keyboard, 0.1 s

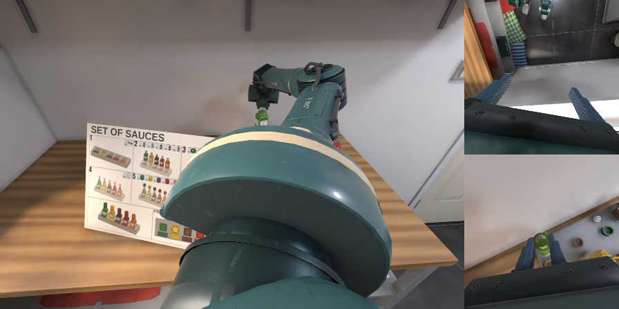R 128 362 835, 11 76 64, 98 1 -18, 25. L -463 144 -165, 0 100 0, -25 0 -97, 110. Base. Head -76 36. Camera 1398, 0 59 81, 100 0 0

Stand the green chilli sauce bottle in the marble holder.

R> a22 r3 s8 q3 x8
